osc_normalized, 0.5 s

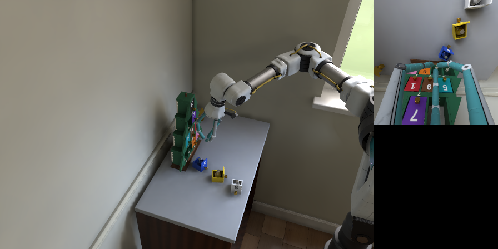R 627 -237 924, 20 2 -98, 41 90 10, 11, tips 0 -14 198, 9 5 197, -10 5 198. Base. Camera 294 797 1912, 29 -71 -64, -93 -37 -1

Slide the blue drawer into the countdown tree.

[-0.019, 0.112, -0.079, 0.114, 0.126, -0.829, 0.75, 0.000, 0.000, 0.000, 0.000, 0.000, 0.000, 0.000, 0.000, 0.000, 0.000, 0.000, 0.000]
